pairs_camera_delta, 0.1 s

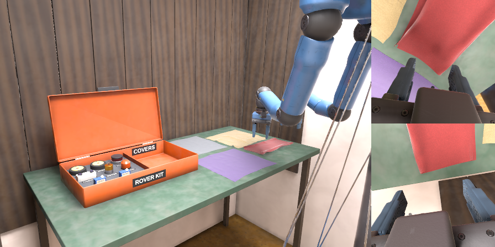R 618 8 1595, -1 97 24, -64 -19 74, 94. L 398 64 1440, -1 97 26, 93 11 -36, 56. Base. Camera 492, 1 -97 -24

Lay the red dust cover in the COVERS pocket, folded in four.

R: position x=+0 y=+0 z=+0 | L: position x=+10 y=+2 z=+12 rotation rx=+0.0 ry=-8.3 rz=-2.0
